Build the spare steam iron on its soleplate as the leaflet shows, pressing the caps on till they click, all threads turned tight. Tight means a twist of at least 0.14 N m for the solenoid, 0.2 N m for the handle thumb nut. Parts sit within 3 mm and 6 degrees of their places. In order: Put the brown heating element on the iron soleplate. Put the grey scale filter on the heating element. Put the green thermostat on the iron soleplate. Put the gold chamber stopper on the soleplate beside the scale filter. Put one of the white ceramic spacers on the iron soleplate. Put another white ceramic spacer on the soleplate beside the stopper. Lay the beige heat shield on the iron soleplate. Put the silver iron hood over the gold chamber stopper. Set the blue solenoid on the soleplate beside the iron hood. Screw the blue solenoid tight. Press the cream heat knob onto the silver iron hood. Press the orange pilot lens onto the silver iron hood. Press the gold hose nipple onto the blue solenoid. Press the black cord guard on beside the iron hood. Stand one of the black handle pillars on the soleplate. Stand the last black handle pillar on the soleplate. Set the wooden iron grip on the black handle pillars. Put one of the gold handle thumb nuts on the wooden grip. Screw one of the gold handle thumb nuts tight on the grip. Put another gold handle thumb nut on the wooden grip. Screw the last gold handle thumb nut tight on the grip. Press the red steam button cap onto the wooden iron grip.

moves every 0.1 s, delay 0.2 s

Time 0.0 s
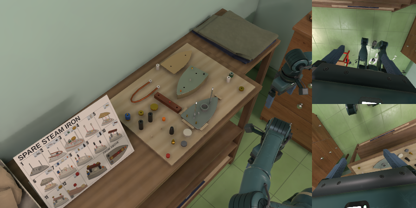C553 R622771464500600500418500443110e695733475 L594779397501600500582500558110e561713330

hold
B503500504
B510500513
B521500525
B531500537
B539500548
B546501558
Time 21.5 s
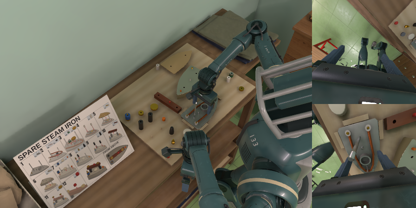C553 R554825495500600501428499570076e609753543 L531779386501600500529500596110e546713312

R467493472
R465495467500498500500
R467497462498489500500
R473499459496478501500
R483501459494469502500
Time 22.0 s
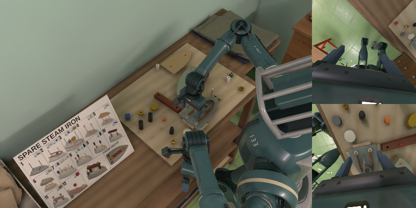C553 R537820478500600500423500564065e585747533 L531779386501600500529500596110e546713312

R492502461493462502500e479504487
R498503464493459502500e483505489
R501505467493461502500e485508490
R502510472493466502500e487511491
R502515479495473501500
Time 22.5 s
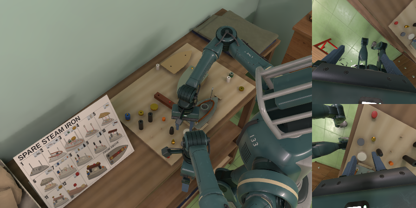C553 R533821457501599488400501500046e572750525 L531779386501600500529500596110e546713312

R501517488497484501500
R500516495499494500500
R501510499500498500500
hold
hold
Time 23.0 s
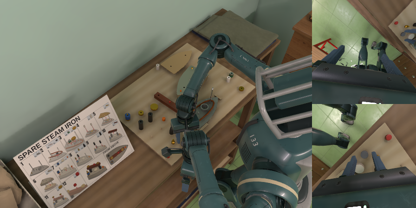C553 R533829451504599484404500472046e568756522 L531779386501600500529500596110e546713312

hold
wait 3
R499508501500501500500
R499515501
R499517501
R500516501
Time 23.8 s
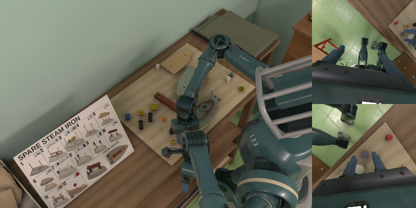C553 R533831451504599484404500473046e567757522 L531779386501600500529500596110e546713312

R500510500
hold
R500500500
R500500500500500500476
hold
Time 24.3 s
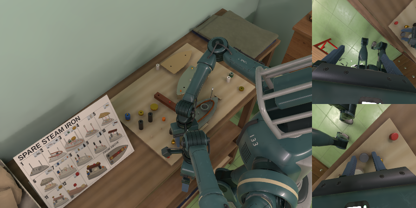C553 R533837451504599484404500473046e567760522 L531779386501600500529500596110e546713312

hold
hold
hold
hold
hold
